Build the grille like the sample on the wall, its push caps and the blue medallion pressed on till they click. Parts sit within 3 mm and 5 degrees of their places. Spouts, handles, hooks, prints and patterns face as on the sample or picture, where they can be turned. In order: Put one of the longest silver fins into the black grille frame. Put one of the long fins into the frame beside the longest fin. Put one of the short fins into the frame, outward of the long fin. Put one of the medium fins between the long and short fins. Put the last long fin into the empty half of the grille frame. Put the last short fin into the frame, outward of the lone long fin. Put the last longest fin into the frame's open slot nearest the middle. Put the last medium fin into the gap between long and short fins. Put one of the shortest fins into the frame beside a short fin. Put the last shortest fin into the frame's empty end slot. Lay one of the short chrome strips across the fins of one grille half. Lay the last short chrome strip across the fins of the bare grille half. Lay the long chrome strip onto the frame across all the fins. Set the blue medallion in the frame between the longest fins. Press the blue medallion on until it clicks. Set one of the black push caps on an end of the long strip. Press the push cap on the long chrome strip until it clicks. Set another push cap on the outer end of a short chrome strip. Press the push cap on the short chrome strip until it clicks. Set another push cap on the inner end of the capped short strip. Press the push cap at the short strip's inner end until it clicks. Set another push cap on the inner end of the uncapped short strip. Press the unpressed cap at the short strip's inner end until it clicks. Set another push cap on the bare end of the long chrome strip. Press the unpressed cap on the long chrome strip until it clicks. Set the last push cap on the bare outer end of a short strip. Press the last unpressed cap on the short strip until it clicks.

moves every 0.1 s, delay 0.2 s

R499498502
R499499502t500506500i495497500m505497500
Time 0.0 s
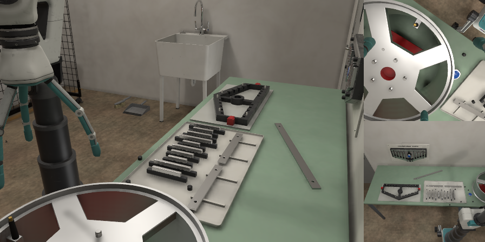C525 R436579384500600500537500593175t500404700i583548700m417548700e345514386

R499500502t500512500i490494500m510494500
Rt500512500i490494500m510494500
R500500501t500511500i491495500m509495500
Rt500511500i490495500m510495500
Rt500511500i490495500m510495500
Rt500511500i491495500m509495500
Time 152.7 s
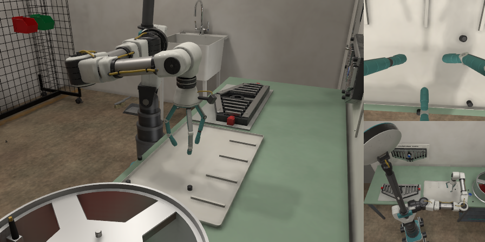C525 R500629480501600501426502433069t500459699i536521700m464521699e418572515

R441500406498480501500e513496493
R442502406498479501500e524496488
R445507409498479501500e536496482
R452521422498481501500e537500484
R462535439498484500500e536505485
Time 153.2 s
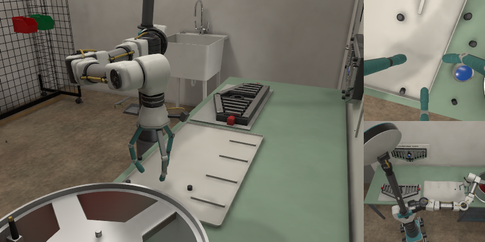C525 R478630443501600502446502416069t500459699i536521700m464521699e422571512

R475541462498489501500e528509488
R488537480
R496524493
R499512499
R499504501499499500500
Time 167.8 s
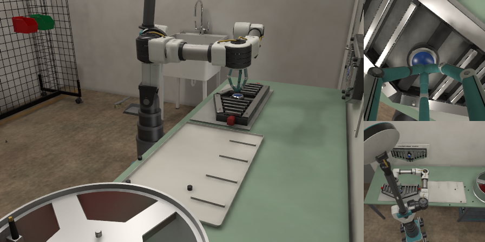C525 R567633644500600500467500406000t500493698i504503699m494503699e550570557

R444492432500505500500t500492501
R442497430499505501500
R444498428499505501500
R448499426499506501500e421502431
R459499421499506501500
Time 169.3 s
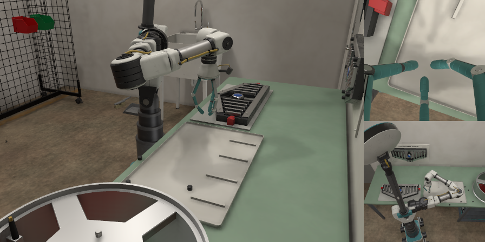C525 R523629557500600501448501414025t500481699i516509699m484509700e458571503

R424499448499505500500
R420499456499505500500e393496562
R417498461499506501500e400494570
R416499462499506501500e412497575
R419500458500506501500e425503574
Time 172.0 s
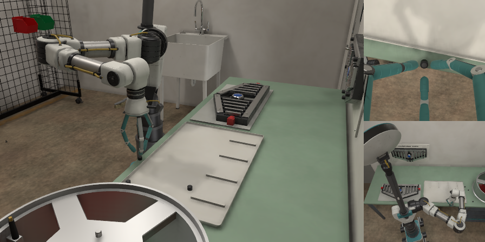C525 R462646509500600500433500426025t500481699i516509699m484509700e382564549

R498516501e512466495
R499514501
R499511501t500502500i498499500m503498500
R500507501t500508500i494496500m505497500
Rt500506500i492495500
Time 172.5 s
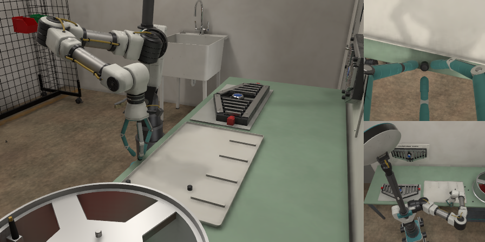C525 R461651509500600500435500424025t500481699i516509699m484509700e386548548

Rt500505500i496498500m505497500
Rt500501500i500499500m501500500
Rt500505498i496496498m505497498
Rt500509497i490493496m510494496
Rt500508497m509495496
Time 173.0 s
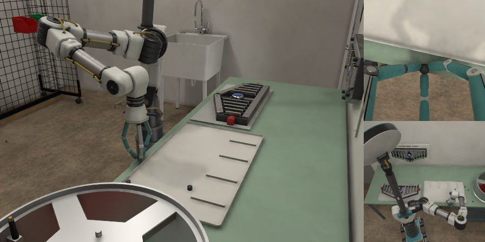C525 R461653509500600500435500424014t500487700i512508700m489507700e386549547

R500498501
R500492501m507496497
R501485501e493521502
R506479503e488546501
R522475512e494546491
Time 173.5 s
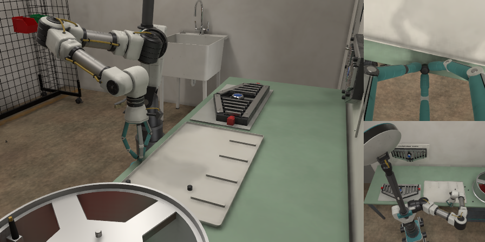C525 R461652509500600500435500424011t500488699i511507699m491506699e386548548

R540475523e511529475
R559481535e529511457
R571488545e543502445
R573494555e552503440
R572497560e562505438
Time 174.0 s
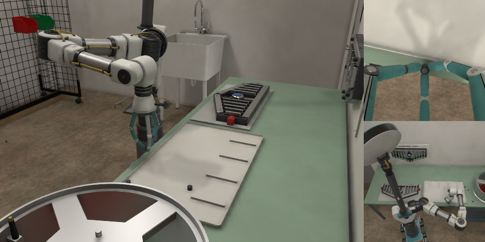C525 R473644515500600500435500424011t500488699i511507699m491506699e390560539

R573499560e574511436
R575498558
R575495558
R572489561i491492496
R567483566
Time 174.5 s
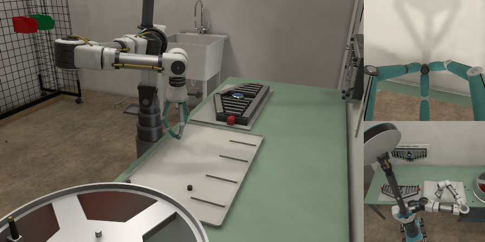C525 R501643537500600500435499424011t500488699i511507699m491506699e420563514

R561477571
R553475577
R545476582
R536481587e622520509
R530487590e622515523
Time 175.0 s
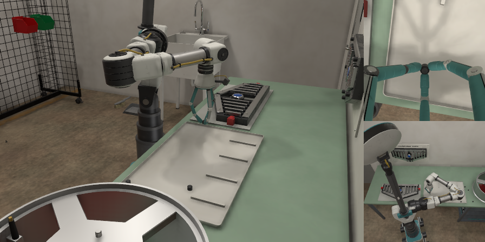C525 R526637562500600500435500424011t500488699i512507699m491506699e466573503

R528492591
R530496590
R539498585
R548498581
R555498577i490493496m506495498e579499563
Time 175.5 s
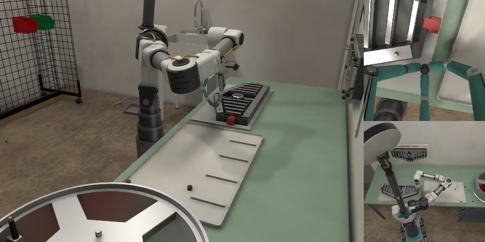C525 R538633596500600500435500424011t500488699i511507699m491506699e514578518

R558499575e567486562
R559499574t500508498i488492495m507495498e558483563
R560499573t500509497i487491494m509494496
R561499573t500510497i486490494m511494496
R561499573i487490494
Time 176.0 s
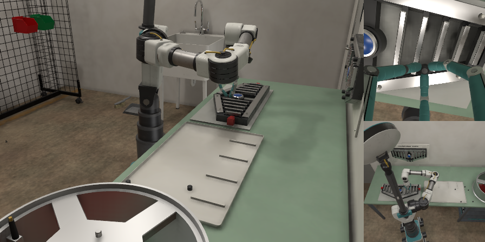C525 R560632625499600500435499424011t500488699i511507699m490506699e542575544

R561499574
R561499574
R560499573
R560499573
R560500572
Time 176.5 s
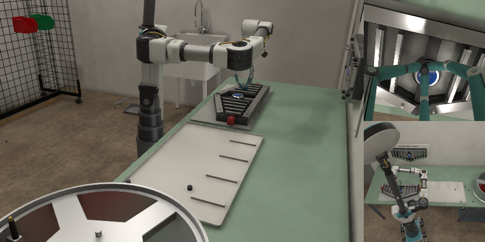C525 R581632650499600499434499425011t500488699i511506699m491505699e554573568

R558502570
R553505563
R544509553
R531513536
R518514521
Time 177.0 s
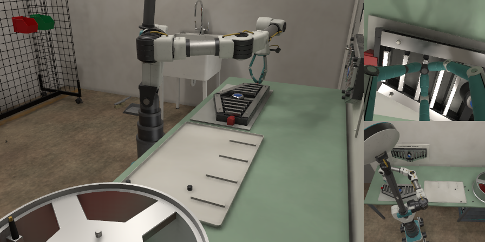C525 R605634680498600500434499424011t500488699i511506699m491505699e560570608

R509511510i488491495m509495497
R503506504t500507498i491492496m506497498
hold
Rm506496498
Ri491493496
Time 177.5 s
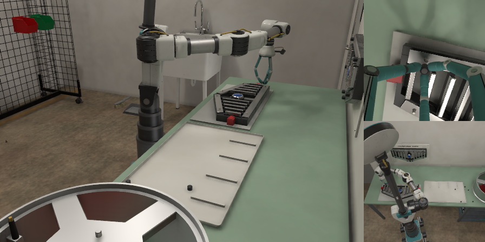C525 R612638687500600500434500424011t500488699i511506699m491506699e559571616

hold
R500499499
R503499496501500500500
R506499493502500501500
hold
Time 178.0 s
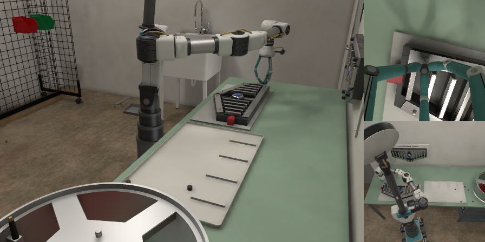C525 R612638687500600500435500424011t500488699i511506699m490505699e559571615

R503499496
hold
hold
R500501501
R500503501
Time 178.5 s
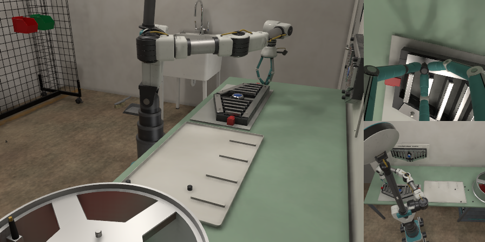C525 R614638685499600502435501424011t500488699i511506699m490505699e559572614

R500505501
R499505501
R499506500
R499506500t500506498i494494497m505497498
R499505500t500502499i498498499m502499499
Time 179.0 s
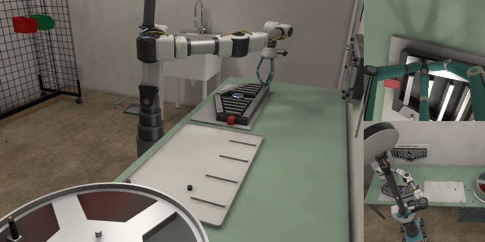C525 R614640686499600502435501424011t500488699i511506699m490505699e559573614

Rt500499500i501500500m499500500
Rt500498500i501501500m499501500
Rt500498500i502501500m498501500
Rt500498500i502501500m498501500
Rt500496500i503502500m495503500
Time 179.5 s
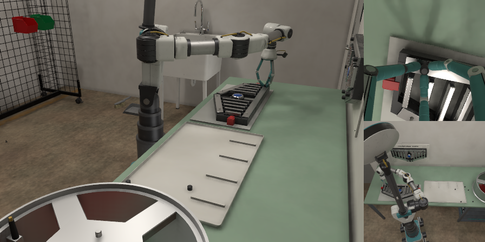C525 R614641685499600502435501424016t500486699i513507699m488507699e559574614

hold
Ri502501500m497502500
Rt500499500
R499498501
R499491501499500499500
R499483501498500498500t500502500i498499500m502499500
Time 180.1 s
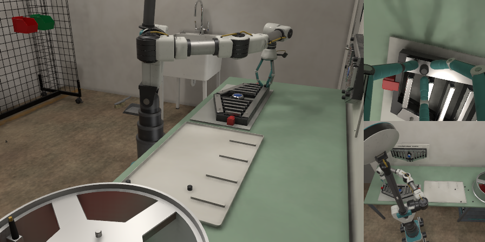C525 R614641685499600502435501424024t500481699i516509699m484509699e559574614

R498483501t500505500i496498500m504498500
Rm504498500
Rt500504500i496498500m504498500
R499498501t500504500i497498500m504498500
Rt500504500i497498500m504498500
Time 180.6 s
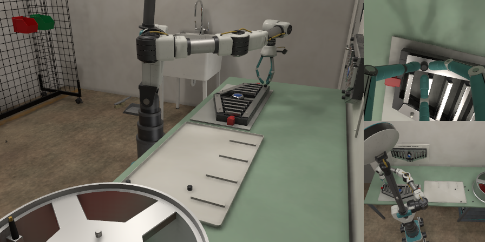C525 R614637685501600500435501424015t500486699i512507699m488507699e559571615

Rt500504500i497498500m504497500
Rt500504500i497498500m504497500
Rt500504500i497498500m504497500
Rt500504500i496498500m504498500
Rt500505500i496498500m504498500
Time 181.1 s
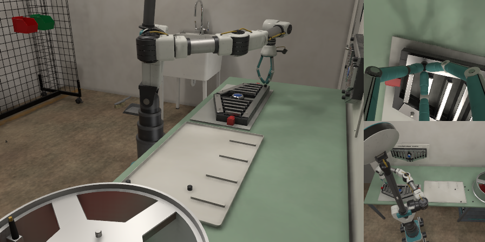C525 R614637685501600500435501424002t500493699i507504699m494503700e559571615

Ri496498500
R499500501t500503499i497498499m504498498
R499505501t500506498i493496498m508495497
R499511501i493496497
R499516501
R499517500
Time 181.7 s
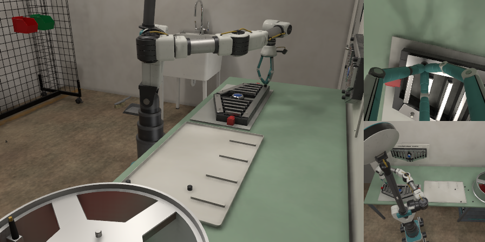C525 R614638685501600500435501424000t500495700i505504700m495503700e559571615

R500517500t500507497i492495496m510494496
Rt500508497i490494496m511493496
R501516500
hold
hold
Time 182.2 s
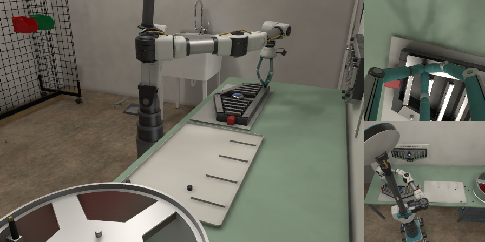C525 R614639686501600501435502424000t500495699i506504699m495503699e559572615

R501505500
R500494500
R500484499
R497475495499500500500
R487470478t500502498i496497498m505496497
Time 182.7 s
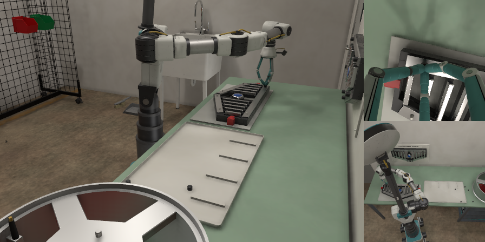C525 R614639686500600500435501424000t500496699i505504699m495503700e559572616

R476473457500501500500t500493500i505502500m496502499
R467481436t500487500i511506500m489506499
R462489424t500488500m489507500
R458494418500501501500t500492500
R456497417
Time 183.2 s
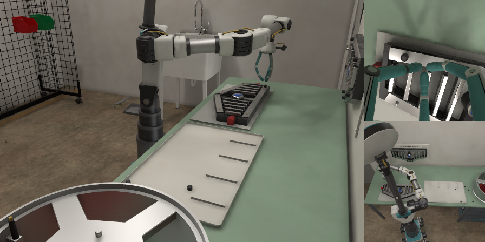C525 R607630669501600500434501425019t500484699i514508699m487508699e560568593

R456499416499502501500m499500500
R456499417
R456500417499502501500
R456500417
R457500417
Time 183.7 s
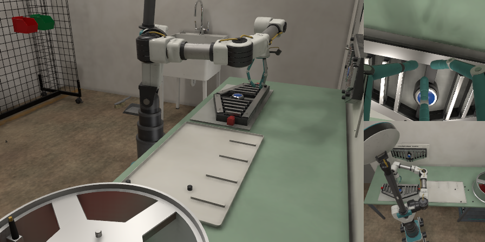C525 R591629637502600500432501426025t500481699i516509699m484509699e551571558

R457499417499501501500
R457499418
R457499418499502501500
R457499418
R457499417
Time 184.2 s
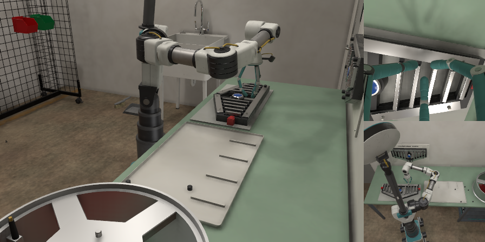C525 R575629604501600500431501427025t500481699i516509699m484509699e530573529

R457499417500501501500
R457499417500501501500
R457499418500502501500
R457499418
R457498418
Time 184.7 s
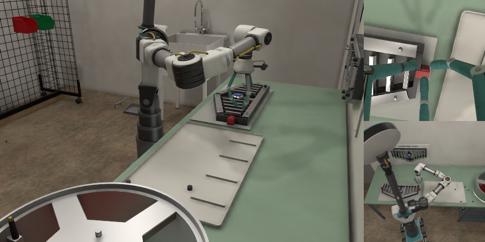C525 R560630572501600501430501429025t500481699i516509699m484509699e498574509

R457499417499501500500
R457499417499502500500
R457498417
R457498417
R458498417499501500500e432495507
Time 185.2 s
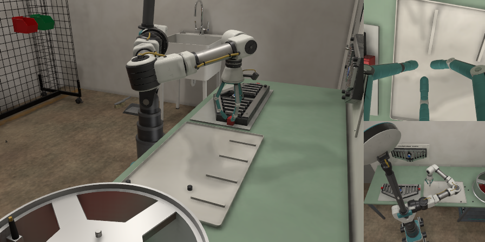C525 R544630539501600501429501430025t500481699i516509699m484509699e463572503

R457499417499501500500e439497510
R457499417499502500500e446499511
R457499417e455499511
R457499418e464499510
R457499418499501500500
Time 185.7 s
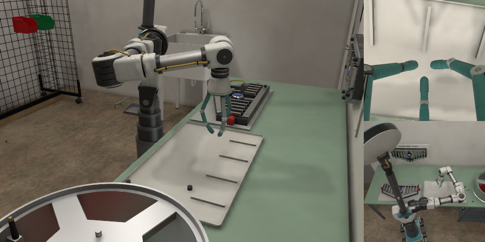C525 R528629507501600501427501431025t500481699i516509699m484509699e439570506

R457501418499501501500
R458506419499502500500
R460514423e492499503
R466527436e495501502
R474536452499501500500e498504501
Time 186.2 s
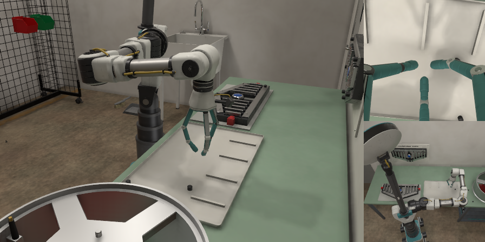C525 R513631475501600501426501433025t500481699i516509699m484509699e430569509

R484536471e500504500
R492530486
R497519495
hold
R499503501
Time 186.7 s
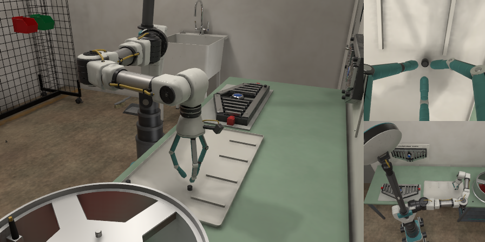C525 R507644462501600501425501433025t500481699i516509699m484509699e429570509

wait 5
R500498502
hold
hold
R499503502
R498508503
R498513503
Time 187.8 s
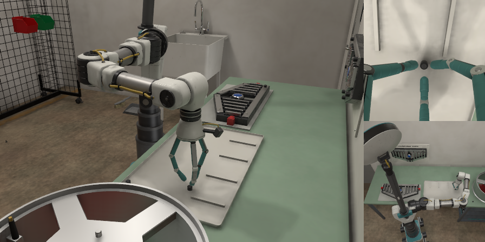C525 R507645462501600500425501433025t500481699i516509699m484509699e429570509

R498515502
R499514501
R499511501t500502500i498499500m502499500
Rt500508500i496498500m504498500
Rt500510500m504498500
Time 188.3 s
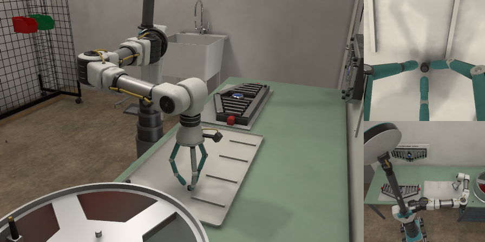C525 R506650462501600500425501433025t500481699i516509699m484509699e429570509

Rt500504500i496498500m504498500
Rt500503500i496498500m504498500
Rt500501500i499499500m501499500
Rt500506498i494497497m506497497
Rt500509496i489494495m511494495
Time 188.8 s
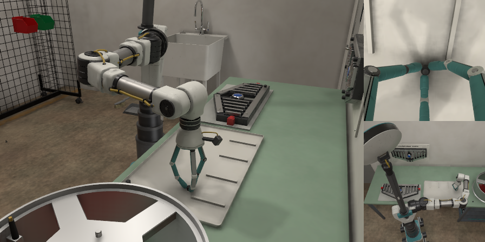C525 R506651462501600500425501433014t500488699i512507700m488507700e429570509

R499497501t500511496i486492494m514492494
R499489501
R501480505t500509497m514492495
R506475521500501500500e500500500
R513475542500502501500e497502501
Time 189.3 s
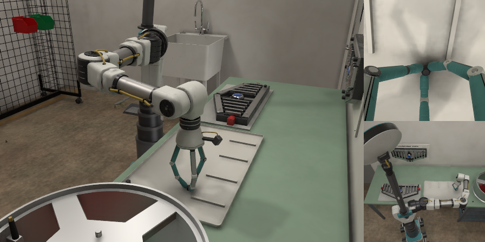C525 R506650462501600500425501433011t500491698i511507699m488507699e429570510

R521481563
R525488577500503500500
R528494585500503500500
R528497588500503500500i486493495m514493495e507502497
R529498589501503500500
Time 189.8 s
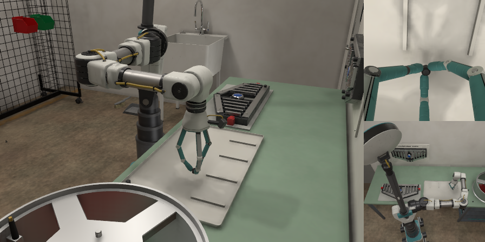C525 R513643480500600499424500435011t500491698i511507699m488507699e427569510

R529499589501503500500
R529499590
R529498590501503500500
R529496590t500508497m515494494
R529492589501503500500
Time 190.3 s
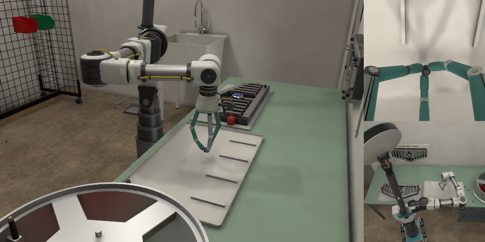C525 R524643514500600499422500438011t500491698i511507699m488507699e437570507

R529485588501503500500
R528479587501503500500
R527475587501503500500
R527475586500503500500e587503502
R528479587500503500500e591500508
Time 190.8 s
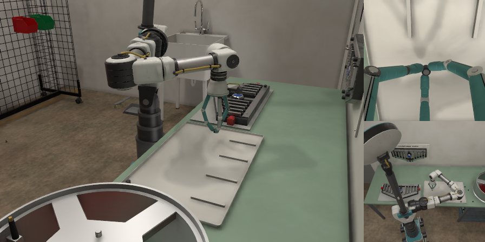C525 R535639548500600500419500441011t500492698i511507699m489507699e462572503

R528485587500503500500e596497518
R528490588500503500500i485494495
R529495589500503500500
R529497590
R529499590501503499500e588499551
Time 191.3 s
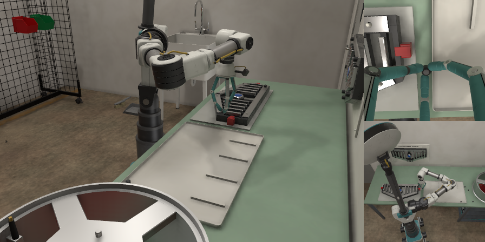C525 R546633581500600499417499444011t500492698i511507699m489507699e501572511

R528499590501503499500e582497558
R528499590501503499500
R528499590
R529499590500503499500
R529499590
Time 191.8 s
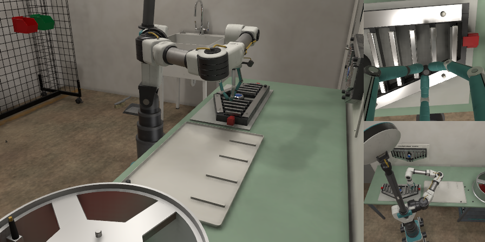C525 R558632615500600499415500447011t500492698i511507699m489507699e535571535

R529499590501503499500
R528499589501503499500
R528499589501503499500
R528499589500503499500
R529499589500503499500
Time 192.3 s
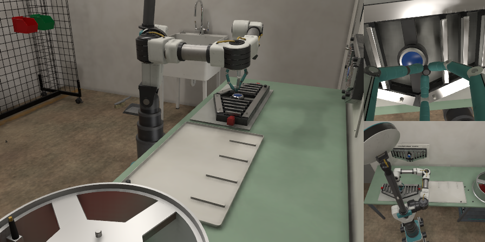C525 R569632649500600499413500450011t500492698i511507699m489507699e554570567

R529500589t500507498i484494494m515494495
R528501586501503499500
R525505578
R521508567501502499500
R515512548
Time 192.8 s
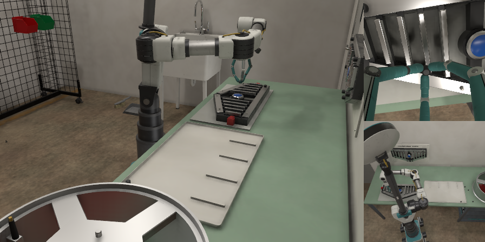C525 R580633683499600499411499454011t500492698i511508699m489508699e560569601

R509514530501501499500
R504512515
hold
hold
hold
